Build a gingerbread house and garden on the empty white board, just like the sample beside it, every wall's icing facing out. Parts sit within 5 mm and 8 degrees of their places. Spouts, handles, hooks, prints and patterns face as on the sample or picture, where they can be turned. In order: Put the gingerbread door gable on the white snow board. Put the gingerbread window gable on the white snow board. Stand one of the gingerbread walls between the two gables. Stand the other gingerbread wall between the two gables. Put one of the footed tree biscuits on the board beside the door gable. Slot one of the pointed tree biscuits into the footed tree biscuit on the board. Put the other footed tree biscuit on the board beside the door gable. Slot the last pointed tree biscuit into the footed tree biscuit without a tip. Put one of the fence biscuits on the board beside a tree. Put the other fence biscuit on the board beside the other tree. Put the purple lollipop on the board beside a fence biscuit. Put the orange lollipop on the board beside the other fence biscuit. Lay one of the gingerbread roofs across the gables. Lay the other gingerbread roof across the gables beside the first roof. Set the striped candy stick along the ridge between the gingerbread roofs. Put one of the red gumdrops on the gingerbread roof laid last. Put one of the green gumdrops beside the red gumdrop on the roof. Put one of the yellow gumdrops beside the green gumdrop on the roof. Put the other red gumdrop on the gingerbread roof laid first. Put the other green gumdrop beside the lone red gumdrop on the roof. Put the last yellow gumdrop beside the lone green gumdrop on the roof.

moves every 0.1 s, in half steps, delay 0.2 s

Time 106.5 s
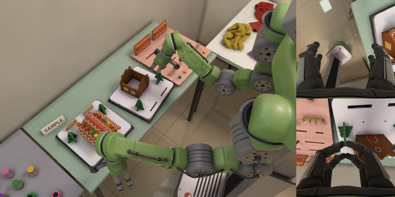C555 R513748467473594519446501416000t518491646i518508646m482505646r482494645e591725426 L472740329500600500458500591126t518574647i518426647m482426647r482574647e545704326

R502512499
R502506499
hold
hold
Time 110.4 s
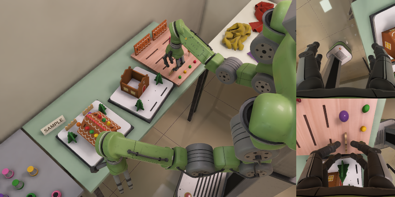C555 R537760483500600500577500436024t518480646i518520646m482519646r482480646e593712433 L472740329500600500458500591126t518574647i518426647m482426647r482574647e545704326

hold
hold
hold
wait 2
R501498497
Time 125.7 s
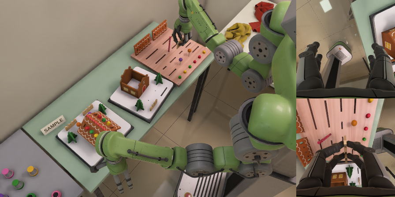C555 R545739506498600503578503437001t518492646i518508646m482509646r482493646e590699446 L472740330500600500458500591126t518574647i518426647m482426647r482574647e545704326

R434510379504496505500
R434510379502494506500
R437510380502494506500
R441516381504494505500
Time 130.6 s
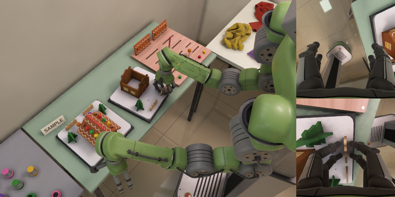C555 R523768448501600501584500446025t518479646i518520646m482520646r482480647e594719422 L472740329500600500458500591126t518574647i518426647m482426647r482574647e545704326

Rr500498500
R503496501
R503488501
R500472500
R497452497498502501500
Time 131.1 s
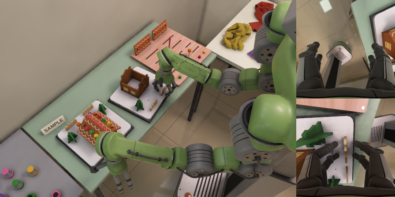C555 R523767448501600501584500446037t518474647i518526647m482526647r482474647e594719422 L472740329500600500458500591126t518574647i518426647m482426647r482574647e545704326

R496434501497502503500
R499422515493502505500
R507426542492504507500
R519438570488506509500
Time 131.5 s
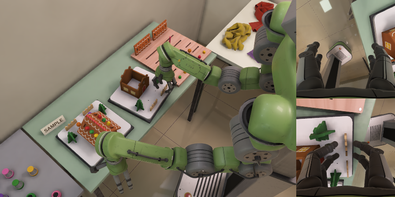C555 R522759448500600500584500446037t518474647i518526647m482526647r482474647e593715423 L472740329500600500458500591126t518574647i518426647m482426647r482574647e545704326

R535460594486508509500
R549480610484508510500
R562500616487508511500
R572512614487508511500
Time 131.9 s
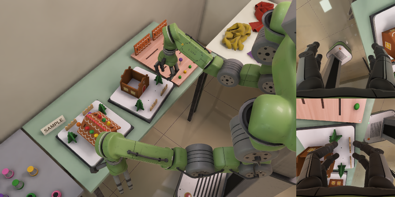C555 R525746460494600492582501442037t518474647i518526647m482526647r482474647e592708428 L472740329500600501458500591126t518574647i518426647m482426647r482574647e545704326

R572522603488506509500
R565526591490506508500
R552528571494504507500
R537526548497504503500
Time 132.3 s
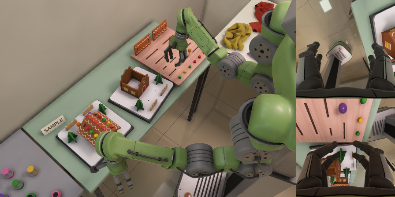C555 R538748483486597482579500438037t518474647i518526647m482526647r482474647e595707437 L472740330500600500458500591126t518574647i518426647m482426647r482574647e545704326

R522520524
R510514509500500500500
R502508499
hold
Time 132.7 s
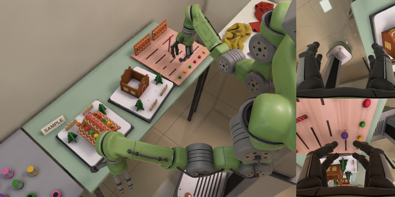C555 R546753494482596479577500436037t518474647i518526647m482526647r482474647e596709442 L472740330500600500458500591126t518574647i518426647m482426647r482574647e545704326

hold
hold
R501516502495500498500t500505500i500494500m500494500r500507500
R500530506489502498500t500511500i500488500m500489500r500512500
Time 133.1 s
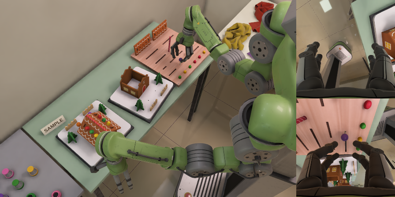C555 R546755494482596479577500436037t518474647i518526647m482526647r482474647e596709443 L472740330500600500458500591126t518574647i518426647m482426647r482574647e545704326

R500534506490502497500t500502500i500496499m500496499r500505499
R501524502496500500500t500504499i500494498m500494498r500506498
R501512497t500503500i500497500m500497500r500504500
R503502497500500500500t500503500i500497500m500498500r500503500
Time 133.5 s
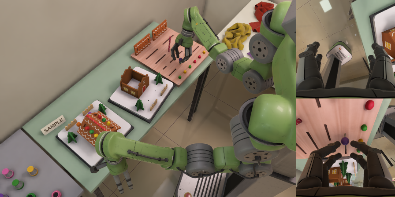C555 R546759495484595473577495436022t518481647i518519647m482519647r482482647e595710446 L472740330500600500458500591126t518574647i518426647m482426647r482574647e545704326

Rt500503499i500496499m500497499r500504499
Rt500504499i500494498m500496499r500505498
Rm500496499
hold
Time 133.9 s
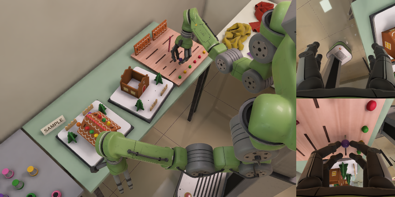C555 R546761495484595473577495436020t518482647i518518647m482517646r482484647e594711446 L472740330500600500458500591126t518574647i518426647m482426647r482574647e545704326

hold
hold
R502496499
R502492499
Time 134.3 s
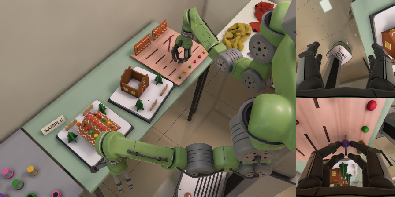C555 R546761495484595473577495436019t518482647i518517646m482513645r482489645e594711446 L472740330500600500458500591126t518574647i518426647m482426647r482574647e545704326

R502484499
R502478499
R501472502
R500468500
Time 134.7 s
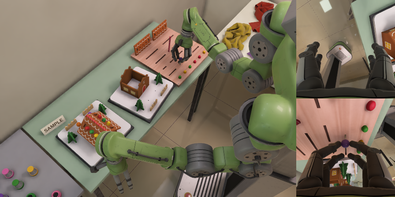C555 R546760495484595473577495436019t518482647i518517646m482513645r482489645e594710446 L472740330500600500458500591126t518574647i518426647m482426647r482574647e545704326

R492464490500506500500
R481464477501514497500
R466462459502524495500
R448460440504534492500e493496464
